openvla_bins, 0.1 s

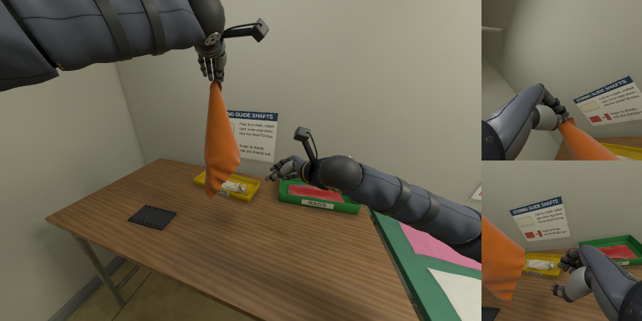R 101 42 515, -68 38 63, 47 -43 77, 34, tips 15 22 124, 21 71 126, 4 71 125, -13 72 121, -27 74 110. L -63 -250 485, -5 41 91, 7 91 -41, 0, tips 11 -43 124, 20 -47 125, 4 -53 127, -13 -47 122, -28 -49 110. Base. Head 0 26. Camera 1399, 0 -90 -44

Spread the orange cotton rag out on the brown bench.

128 128 128 128 128 128 91 128 128 128 128 128 128 128 128 128 128 128 128 128 128 128 128 128 128 128 128 128 0 128 128 128 128 128 128 128 128 128 128 128 128 128 128 128 128 128 128 128 128
